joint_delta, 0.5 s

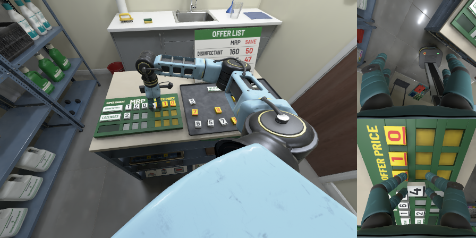R joints 74 49 -75 97 -100 94 78, 498 -225 74, 0 0 -100, -85 52 0, 34, tips 19 -25 131, 19 25 131, -19 26 131, -19 -27 131. L joints 133 52 -116 94 -64 97 -52, 472 272 277, 0 0 -100, 0 -100 0, 112, tips 19 66 131, 19 -66 131, -19 -66 131, -19 66 131. Torso joints 717. Base. Head -40 54. Camera 110 -47 527, 44 -37 -81, -64 -77 0

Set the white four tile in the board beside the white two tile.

R514320470361467483560501t500500500i500500500m500496499r500505499 L501500501500501501500500 B500500500
